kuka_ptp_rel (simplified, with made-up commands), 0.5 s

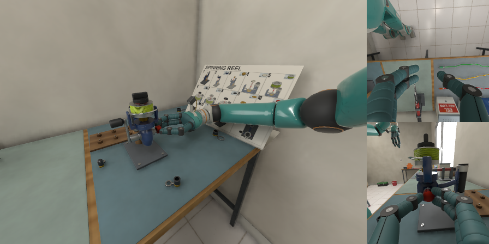R joints 23 49 -19 68 146 -77 -15, 451 -257 90, 20 98 0, 98 -20 2, 14, tips 0 -16 145, 12 15 146, -12 15 146. L joints 142 106 -111 127 -62 96 121, 290 340 333, 1 -1 -100, 24 97 0, 36, tips 0 27 145, 12 -25 146, -12 -26 147. Torso joints 486. Base. Head -46 26. Camera 172 -66 272, 63 -65 -43, -72 -70 0

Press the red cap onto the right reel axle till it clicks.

R: PTP_REL {A1 -0.39, A2 -1.29, A3 1.67, A4 0.49, A5 -2.01, A6 -0.04, A7 1.06}
R: GRIP(0.0)
L: GRIP(35.6)
